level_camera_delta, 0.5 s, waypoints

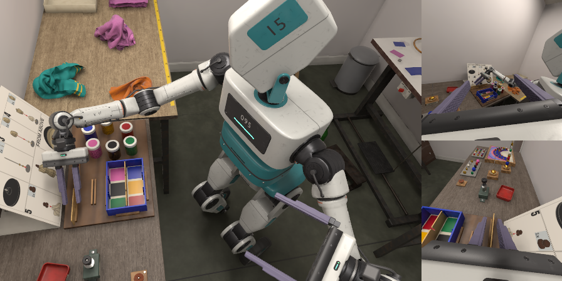R -356 954 448, 15 67 -72, -98 1 -20, 30. L 184 618 249, -85 7 52, 45 -40 80, 128. Base. Camera 1042, 8 79 60, 99 -10 0

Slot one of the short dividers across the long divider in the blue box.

R497535474500501501500 L500500500 B500500500
